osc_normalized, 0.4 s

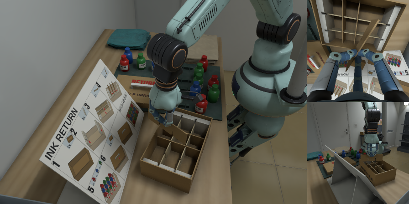R 360 441 178, 0 -4 -100, 57 82 -3, 1, tips 0 -10 146, 6 4 146, -6 4 146. Base. Camera 304 931 732, 13 -71 -69, -98 -17 -1

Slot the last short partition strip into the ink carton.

[-0.164, 0.258, -0.061, -0.005, 0.012, 0.130, 1.00, 0.000, 0.000, 0.000, 0.007, -0.004, 0.002, -0.005, -0.006, 0.000, 0.000, 0.000, 0.000]
